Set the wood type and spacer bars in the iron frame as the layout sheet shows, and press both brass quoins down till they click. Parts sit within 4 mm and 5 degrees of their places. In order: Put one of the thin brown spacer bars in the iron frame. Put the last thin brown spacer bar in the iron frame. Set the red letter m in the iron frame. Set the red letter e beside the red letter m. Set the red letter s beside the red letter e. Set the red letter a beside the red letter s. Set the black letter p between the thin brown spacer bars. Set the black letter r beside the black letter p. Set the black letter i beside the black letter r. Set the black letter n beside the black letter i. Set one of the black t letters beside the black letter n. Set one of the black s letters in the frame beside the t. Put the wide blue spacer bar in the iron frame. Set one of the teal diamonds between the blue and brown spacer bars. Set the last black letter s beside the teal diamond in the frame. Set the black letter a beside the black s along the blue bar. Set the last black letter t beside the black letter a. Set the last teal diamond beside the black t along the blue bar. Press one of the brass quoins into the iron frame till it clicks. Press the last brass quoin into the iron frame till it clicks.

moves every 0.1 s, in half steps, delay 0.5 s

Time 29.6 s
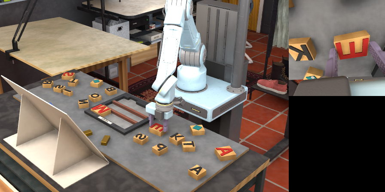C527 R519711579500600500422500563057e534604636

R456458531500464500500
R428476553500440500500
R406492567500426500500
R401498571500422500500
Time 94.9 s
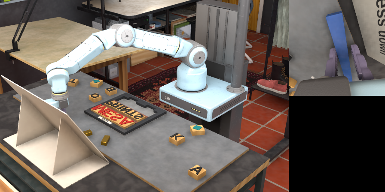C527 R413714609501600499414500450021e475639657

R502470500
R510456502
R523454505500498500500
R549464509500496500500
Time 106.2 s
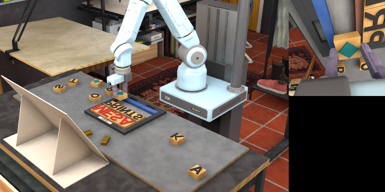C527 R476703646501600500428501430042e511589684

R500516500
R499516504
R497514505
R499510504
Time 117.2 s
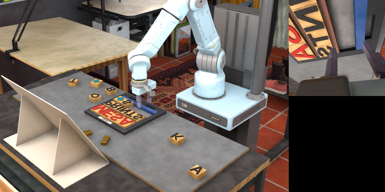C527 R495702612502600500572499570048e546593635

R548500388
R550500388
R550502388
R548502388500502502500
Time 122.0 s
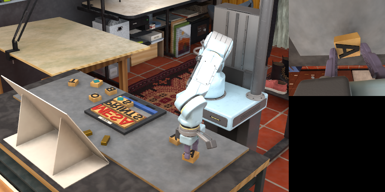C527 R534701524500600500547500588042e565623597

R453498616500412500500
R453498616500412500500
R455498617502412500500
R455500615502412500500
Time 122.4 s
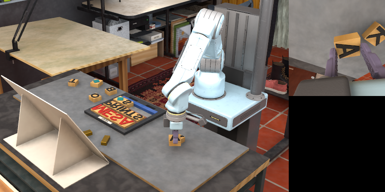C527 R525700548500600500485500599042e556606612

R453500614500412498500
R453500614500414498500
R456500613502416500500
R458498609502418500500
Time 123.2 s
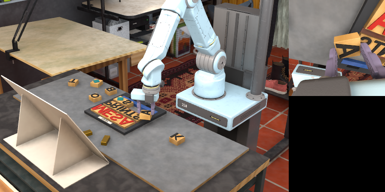C527 R504700599501600500400501508042e538591647

R482514549500464500500
R491512521502482500500
R497504505500494500500
hold
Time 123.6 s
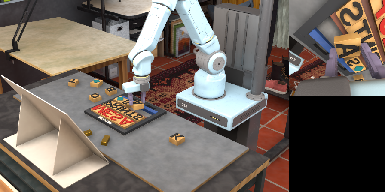C527 R495701622501600500414501449042e532589662

R500500500500500500500
hold
R500506500
R500512502
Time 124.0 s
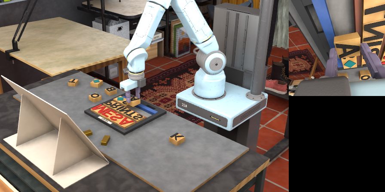C527 R491703631501600500428501431042e530589666

R500516502
R500516500
R500516500
R500516500
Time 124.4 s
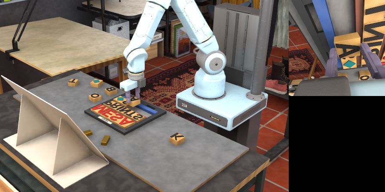C527 R491703631501600500428501430042e530589666

R500516502
R497514503
R497510503
R500506502
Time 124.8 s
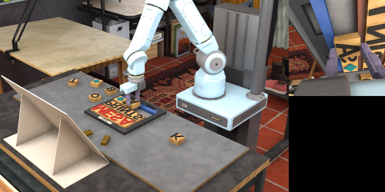C527 R491707632501600500428501430042e527591665

R500504502
hold
R500502502500500500500
hold
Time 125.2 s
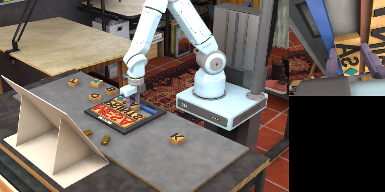C527 R491710632501600500429501430042e525592664

R500502502500500500510
R500502502500500500503
R500500502
R500488500
R500476502502502500500
R485468513502514500500
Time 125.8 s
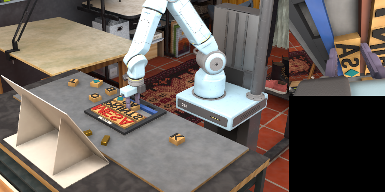C527 R491710632501600499429500430042e525592664

R466468525500532500509
R441478544500556500500
R420490555500576500500
R407498565500586500500
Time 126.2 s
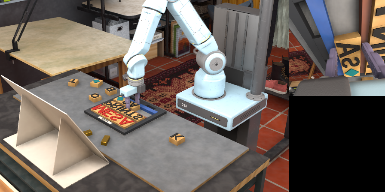C527 R491709632501600499429500430046e525592665

R404500568500588500500
R404500568500588500500
R404500568502590500500
R404500568502590500500
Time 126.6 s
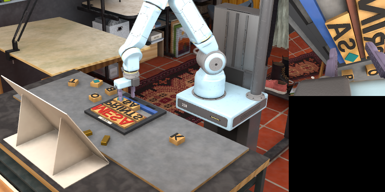C527 R481703639501600500410501456055e525591669

R405500566500588502500
R404502568500588502500
R404502568502590500500
R405500566502590500500
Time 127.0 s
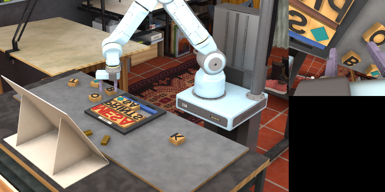C527 R460703654501600499403501522055e516597670

R404500568500588500500
R409502565500584502500
R417506559500578502500
R439508543500560500500
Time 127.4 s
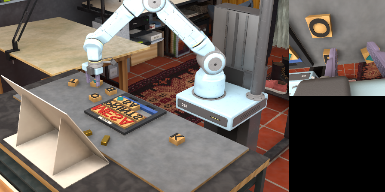C527 R439703669501600499438501579055e504608671

R461512528500538500500
R481508512501518502500
hold
hold
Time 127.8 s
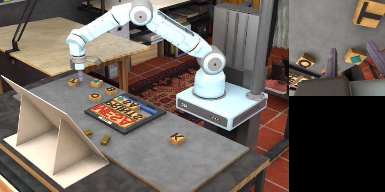C527 R419703683500600499500501600055e492624673

R493512504
R488526507
R490532508
R497526505500500500460
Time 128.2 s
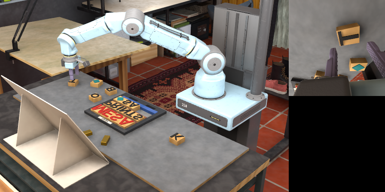C527 R411705688500600500525500597055e488630675

R497516503500500500460
R500506502500500500460
R500500500500500500460
R500500500500500500490
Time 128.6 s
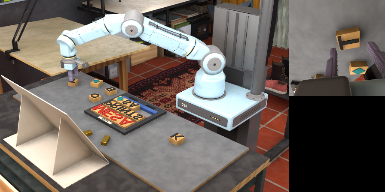C527 R410708689500600500525500597055e486633676

R500500500500500500490
R500498500500500500490
R500484500
R502468499
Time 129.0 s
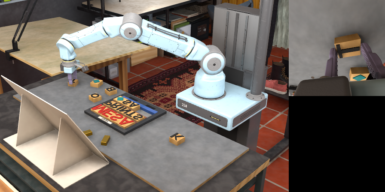C527 R409711690500600500525500597043e485635676

R508456492500502500500
R519452482500504500500
R544466461500508500500
R570482438500512500500
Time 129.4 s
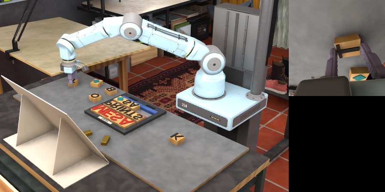C527 R409711690500600500525500597042e485634676

R583492423500516500500
R588496420500518500500
R588498422500516498500
R588500420500516498500e563452441
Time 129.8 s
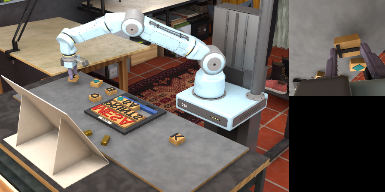C527 R412702687500600500527500596042e490625673

R589500418500518498500
R589500418500518500500
R588500420500516500500
R590500420500516498500
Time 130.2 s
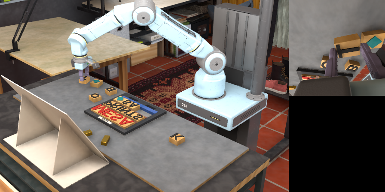C527 R428700673499600500537501593042e501613663

R588500420500516498500
R588500420500516500500
R588500420500518500500
R588500420500518500500
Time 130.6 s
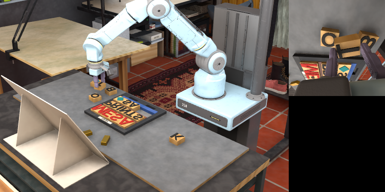C527 R450700653500600500551500586042e519601649

R586502421500516500500
R578504430500514498500
R555510449499510498500
R531514470498506500500
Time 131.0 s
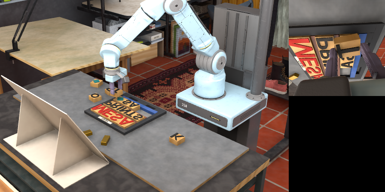C527 R470700635500600500561500579042e533596640

R513512487
hold
R500500500
hold
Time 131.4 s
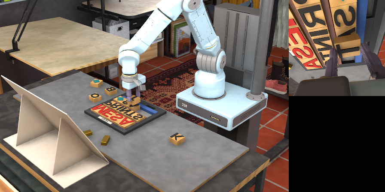C527 R486701621500600501570499572042e543594635

R500500500
R498506500
R498510500
R500514500
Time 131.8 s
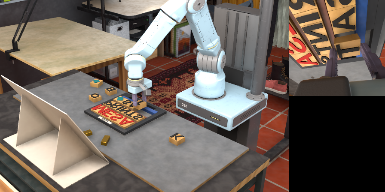C527 R491703617501600500572500570042e545594633

R502516500
R500516500
R500518500
R498516501
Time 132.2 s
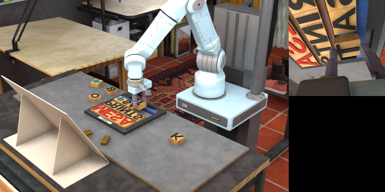C527 R491704617501600500572500570042e545595633

R495514503
R497510503
R500506502
hold
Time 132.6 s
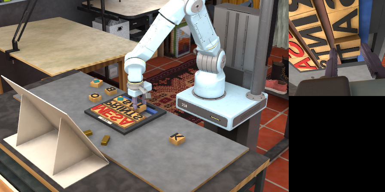C527 R491708617501600500572500570042e543596631

R500502502
hold
hold
R500500502500500500510
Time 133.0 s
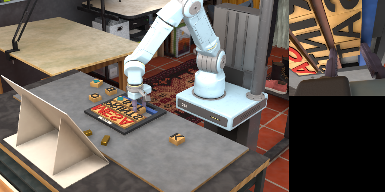C527 R490710617501600500572500570042e542597630

R500500502500500500505
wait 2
R500498500
R500488498
R498476501500498500500
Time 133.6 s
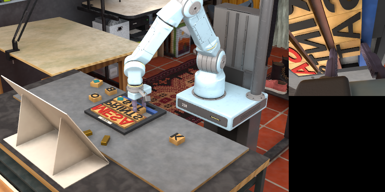C527 R490710617501600500572500570050e541597631

R488468518500486500500
R476468542500470500507
R461480569502450500500
R448492591502434500500
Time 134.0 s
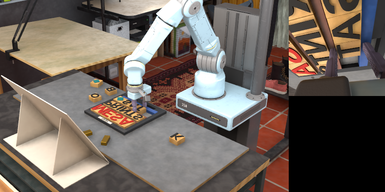C527 R490710617501600500572500570048e542597631

R442498602500426500500
R440498607500424500500
R442500608500424500500
R443502606500422500500
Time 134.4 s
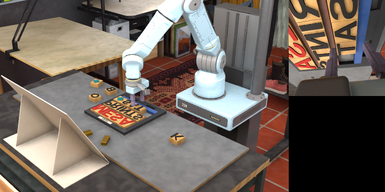C527 R488704622501600500563500578050e542594636

R442500608500422500500
R443498606500424500500
R441500605500422500500
R443502606500424500500
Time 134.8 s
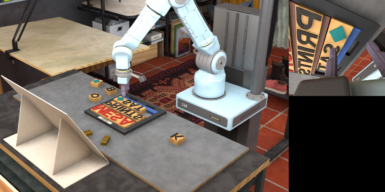C527 R474703646500600500507500600055e528593655

R446502602500426500500
R450502593500432500500
R462506567500450502500
R478510542500470502500
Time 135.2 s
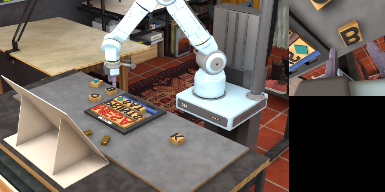C527 R461703669500600499450501587055e518596672

R490508518500486500500
hold
hold
hold
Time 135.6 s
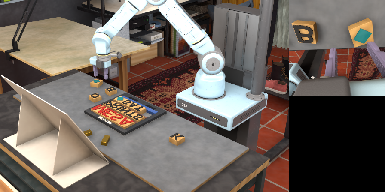C527 R449703690501600499413501550055e511601687

R496512491
R490526483
R489532485
R492526492500500500460
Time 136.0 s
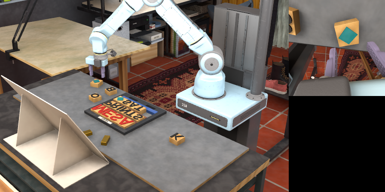C527 R447705694501600499409501541055e510602689

R497516497500500500460
R499506498500500500460
R500500500500500502460
R500500500500500502490
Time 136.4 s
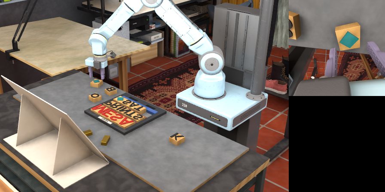C527 R446708691501600499409501541055e507605687

R500500500500500500490
R500498500500500500490
R500484500
R500468498
